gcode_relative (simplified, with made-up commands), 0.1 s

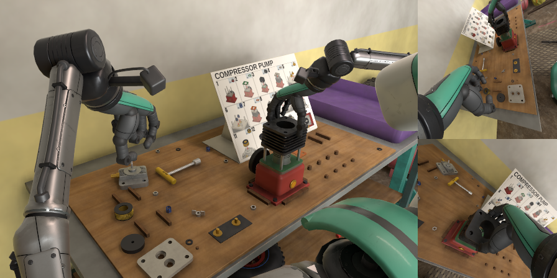R 525 -74 203, -1 2 -100, 98 19 0, 76, tips 15 3 125, 21 93 125, 4 94 125, -13 94 122, -27 90 108. L 418 348 284, 0 0 -100, -65 76 0, 18, tips 17 -24 106, 17 -70 107, 7 -43 74, -10 -41 66, -22 -39 60. Base. Camera -82 492 578, 78 -43 -46, -48 -87 1

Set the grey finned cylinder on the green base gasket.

T1 G91 G1 X0.1 Y0.3 Z-2.6 A0.0 B0.0 C0.0 S61.1
T2 G91 G1 X0.0 Y0.0 Z0.0 A0.0 B0.0 C0.0 S18.8
